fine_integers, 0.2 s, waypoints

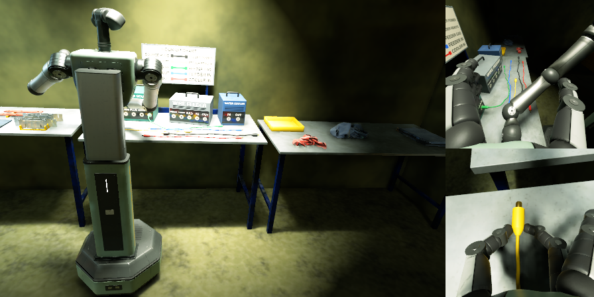R 521 213 867, 3 69 -72, 100 -3 1, 15, tips 0 -19 144, 23 99 133, 0 13 146, -23 101 131. L 489 63 1319, -5 -99 -15, -100 6 -6, 126, tips 0 76 145, 23 -74 147, 0 -74 147, -23 -74 147. Base. Camera -1596 -407 1669, 90 -14 -41, -12 -99 7
52078,21278,86653,-18084,-17518,-7321,1452,0,-1948,14429,2303,9882,13255,0,1275,14554,-2303,10051,13085,48877,6329,131879,12434,-13855,11402,12610,0,7575,14486,2303,-7408,14653,0,-7408,14653,-2303,-7408,14653,0,0,0

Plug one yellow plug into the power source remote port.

52086,21307,87178,-18092,-17522,-7300,48,0,678,13075,2303,9294,13745,0,-2425,12219,-2303,9530,13520,48900,6326,131889,12433,-13867,11409,12610,0,7575,14485,2303,-7410,14652,0,-7410,14652,-2303,-7410,14652,2,1,1
